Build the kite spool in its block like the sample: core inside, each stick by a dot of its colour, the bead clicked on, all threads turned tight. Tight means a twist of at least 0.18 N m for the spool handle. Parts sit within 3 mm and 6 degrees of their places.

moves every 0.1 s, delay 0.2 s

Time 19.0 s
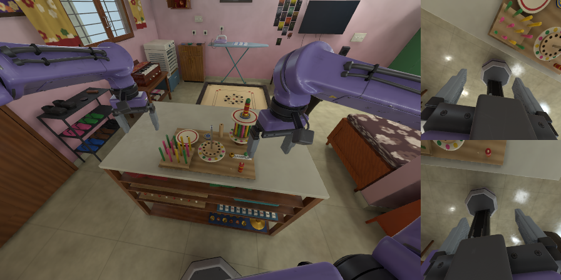C544 R544580317500600500599500515094e617541277 L441586349500600500599500515094e431519266

hold
B500500505
B500500518
R499500500 L499500500 B500500536
B500500553
L496500499 B500500565
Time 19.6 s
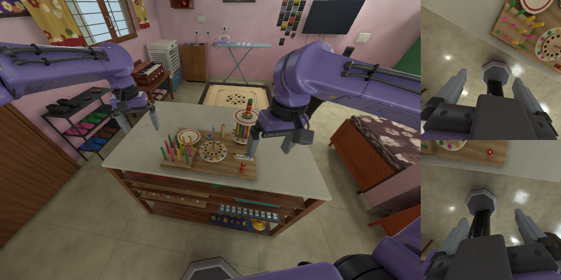C544 R544580317500600500599500515094e617541276 L441586349500600500599500515094e431519267

B501500572
B501500572
R500500500 L500500499 B500500566
L501500500 B500500555
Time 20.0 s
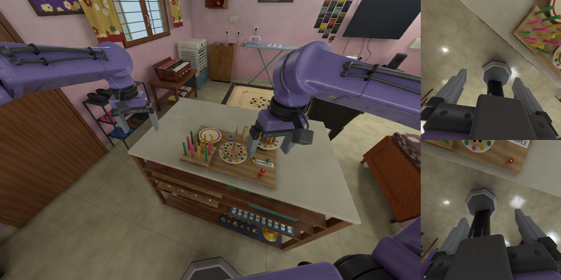C544 R544580317500600500599500515094e618541274 L441586349500600500599500515094e433519268

B500500540
B500500522
R502500500 L502500501 B504500507
R503500499 L503500501 B514500500
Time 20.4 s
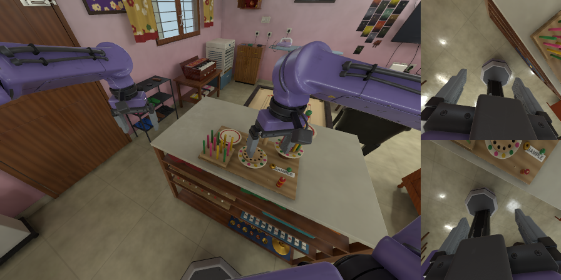C544 R544580317500600500599500515094e617541277 L441586349500600500599500515094e432519267

B529500498
L501502504 B543500499
B554500499
B562500500
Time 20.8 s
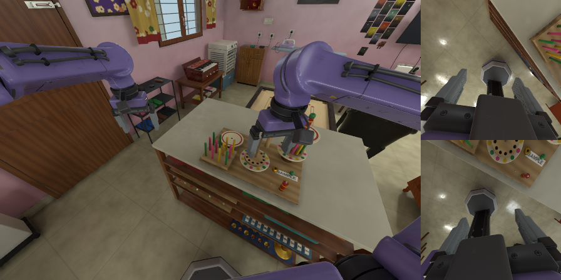C544 R544580317500600501599500515094e616541278 L441585349500600501599500515094e431520266

B566500500
B567500500
B563500499
B556500499
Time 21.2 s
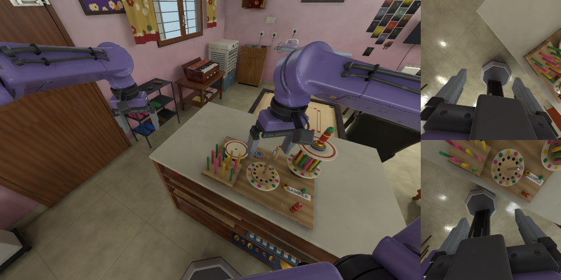C544 R544580317500600500599500515094e617541274 L442586349500600500599500515094e432519263

B545500500
B532500500
B517500500
B505500496
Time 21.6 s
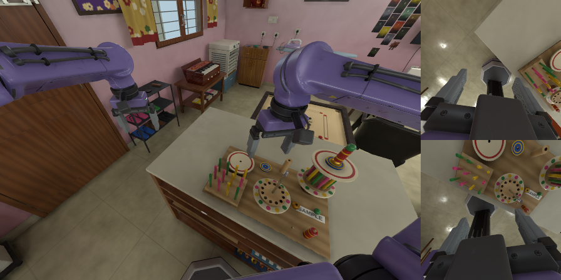C545 R544581316500600500599500515094e617541274 L442587348500600499599500515094e432519263

B500500487
B499500472
L501500501 B500500457
R502501503 B500500445
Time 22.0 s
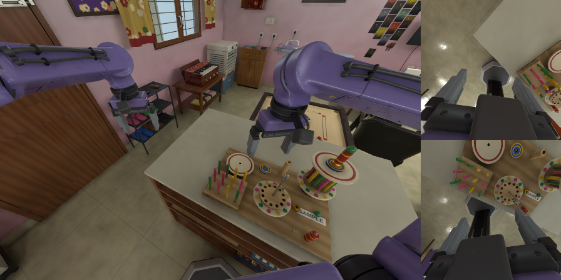C544 R544580317500600500599500515094e616541279 L442586349500600500599500515094e431519266

L503501503 B500500435
B500500427
R501499497 B500500421
B500500418
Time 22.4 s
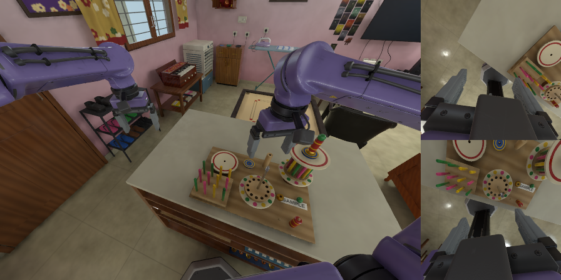C545 R545580317500600500599500515094e616541279 L442587349500600500599500515094e431519264

B500500418
B500500421
B501500426
B500500433
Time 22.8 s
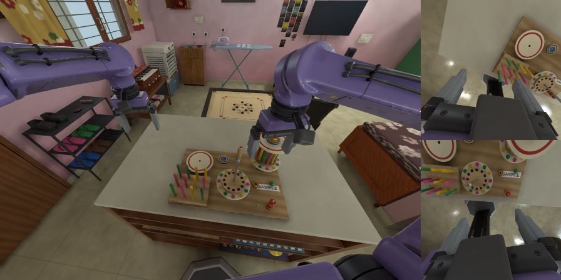C544 R545580317500600500599500515094e615541280 L442586349500600500599500515094e430520264

B500500443
B500500455
L498499499 B500500469
R498500501 B500500484
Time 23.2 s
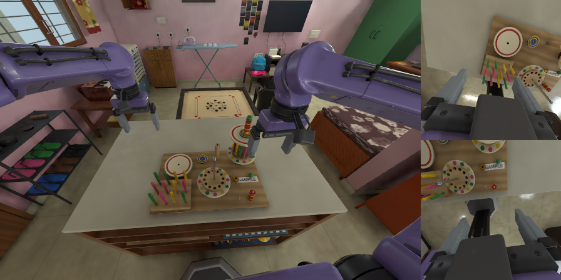C544 R544580317500600500599500515094e616541279 L442586349500600500599500515094e431520265

R497500501 L497500499
hold
hold
hold
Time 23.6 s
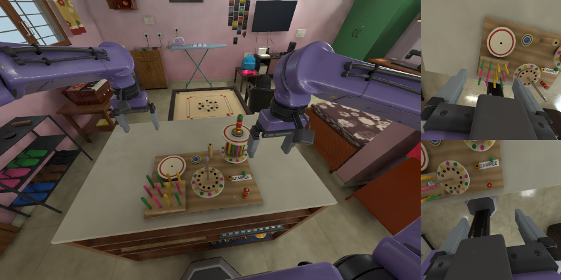C544 R544580317500600500599500515094e617541277 L441586349500600500599500515094e432519266

hold
hold
L499502499500499500500
L497510494498496500500e493501499
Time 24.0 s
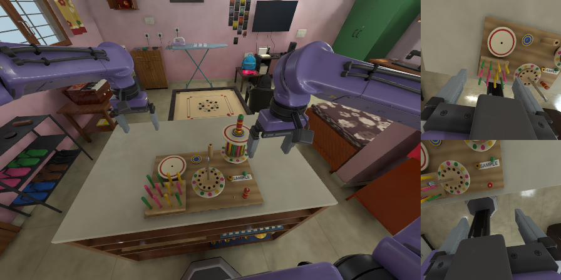C544 R544580317500600500599500515094e617541277 L441586349500600500599500515094e431519266

L494522484496490501500e483502498
L494536473494484502500e470505496
L495546463494480502500e460508493
L501550456495478503500e453511491
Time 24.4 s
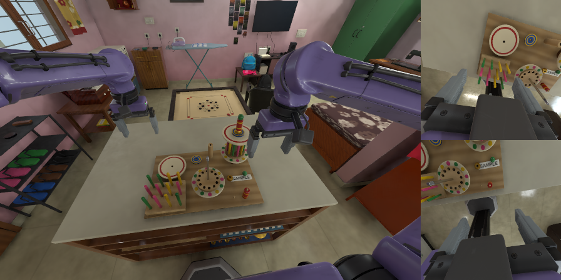C544 R544580317500600500599500515094e617541277 L440591346499600497598501522094e429520266

L507547453498478502500e450515489
L514540454502480502500e451517487
L517530459505483500500e455519486
L518520467506487499500e463517487
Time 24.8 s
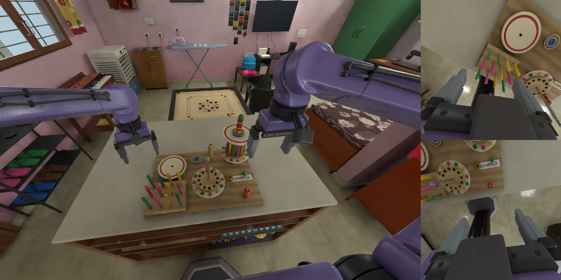C544 R544580317500600500599500515094e617541277 L441608331498600492588506546094e415523263

L515512477506490498500e473514490
L510507487e485509494
hold
hold
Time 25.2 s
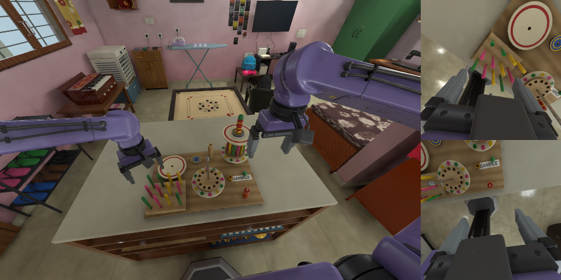C544 R544580317500600500599500515094e617541278 L447615320499600499580501560094e401529258

L500500500
hold
hold
R493509510501505500460 L500514500501500500460
R486519522502510500460 L500528500501500499460
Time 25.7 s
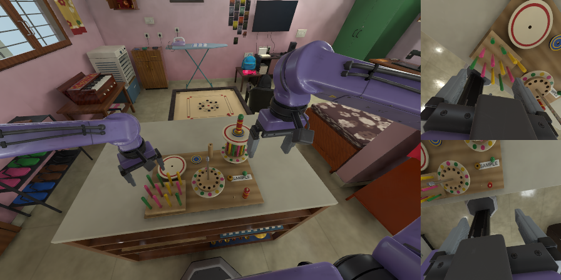C544 R544580317500600500599500515094e617541277 L448615319500600500580500561094e399530258

R477531535503516500460 L499537500500500499460
R472536542504520500490e474497529 L499533500500500499464e498511513
R468539545505522500500e469498533 L499521500
R468539545505522500500 L500510499
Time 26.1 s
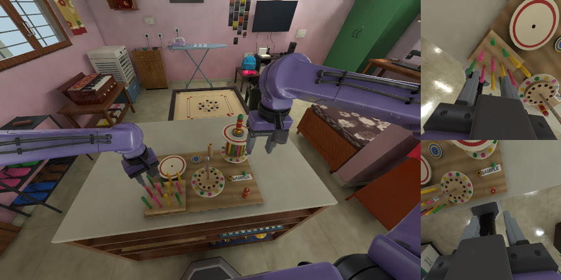C544 R539587325500600502600500502048e613540282 L447624319500600500580500561031e399532260

R468539544505522500500
R468539544505522500500
R468538545506522499500e455505531
R467538547506522499500e452509530
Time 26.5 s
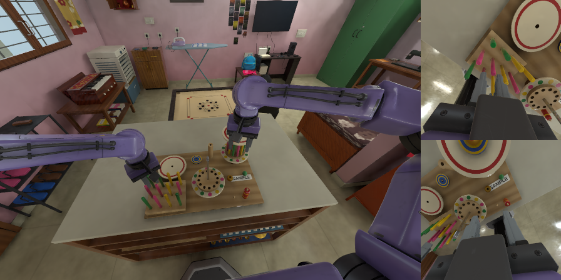C544 R528601340502600507597499475048e601539293 L447628319501600500580499561020e399534263

R468537547505522498500e449513529
R469537547505522498500e446517526
R470536547505520498500
R471537548504518499500
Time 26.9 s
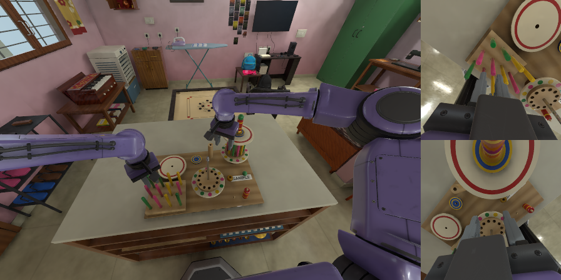C544 R517614356507599510587499451048e583541303 L447628319501600500580499561020e399534262

R473537548503513499500
R476539546
R483538537e464542511
R491534526e477536508
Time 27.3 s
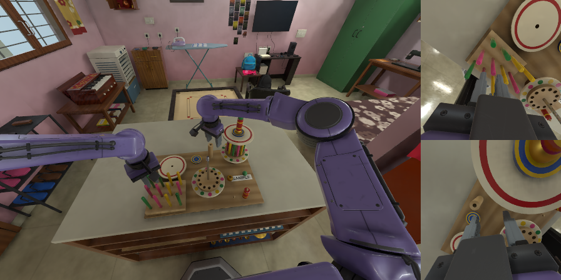C544 R507627373512599512575499434048e563550311 L448628319501600501579499561020e399533262

R497523514
hold
hold
hold
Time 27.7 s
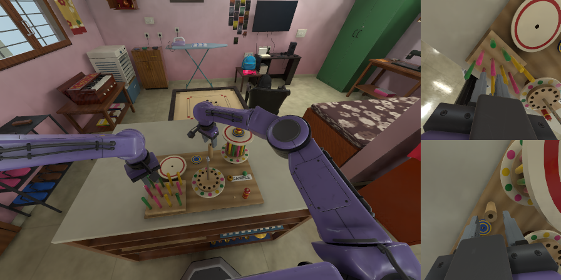C544 R503638381512599512575499434048e553563314 L447628319501600500580499561020e399534262

hold
R500506500
R501512501
R502517501
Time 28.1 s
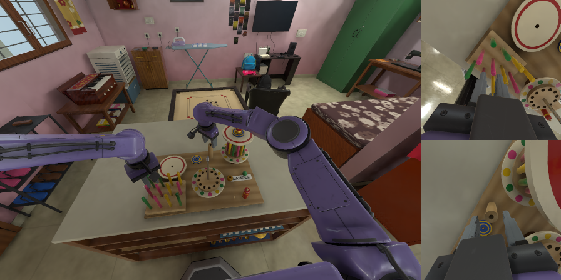C544 R503638381512598513575500434048e552564315 L448628319501600500580499561020e399534262

R502517502
R502514501
R501509501
R501504501
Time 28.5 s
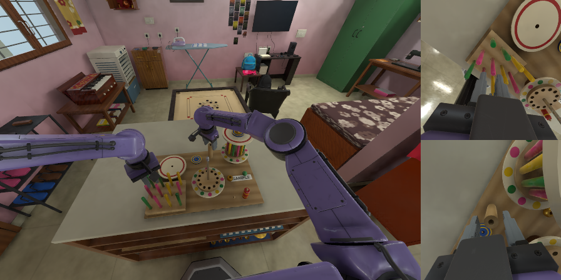C544 R504644382512599513575500434048e552566315 L447628319501600500580499561020e399534262

R500502500
hold
hold
hold
R500500500500500500460
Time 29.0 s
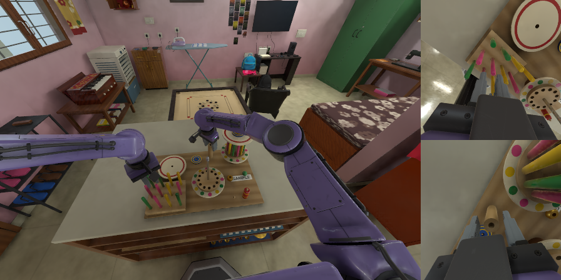C544 R504645382512598513575500434048e551568315 L447628319501600500579499561020e399534262

R501500500500500500460
R501500500500500500469
hold
R500497500
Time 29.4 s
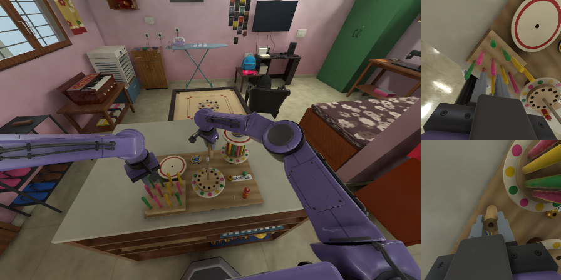C544 R504645382512598513575500434027e551568315 L447628319501600500579499561020e399534262

R498484498
R496468495
R493452488e509472494
R491445480e512467492
R491443473500500500500
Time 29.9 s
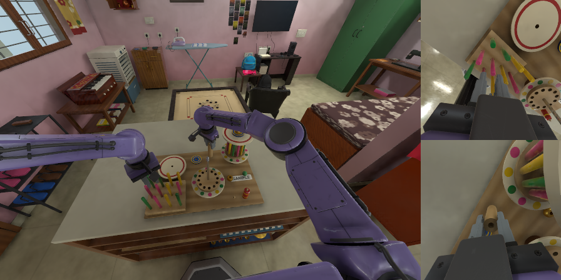C544 R503641381512598513575500434027e552565314 L447628319501600500580499561020e399534262

R493444470500500500500
R495445466
R498447464e516463483
R501448461e518465481
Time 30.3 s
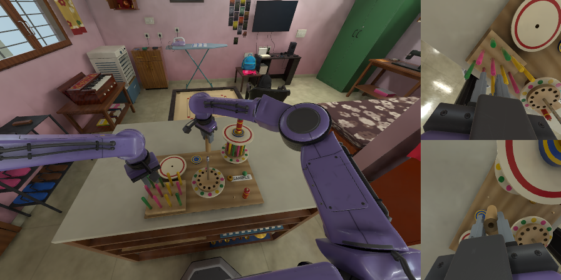C544 R500622374511598514575501434027e556552312 L447628319501600500579499561020e399534262

R503450459e519467480
R505452457e519467477
R505454455e519468475
R506457453e519470474
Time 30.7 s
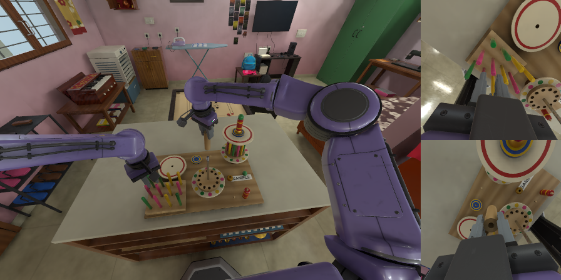C544 R500603361511598514575501434027e563539305 L448628319501600500579499561020e399534262

R504459452e517472473
R502466454e513477475
R499474459 L500500500
R497488470
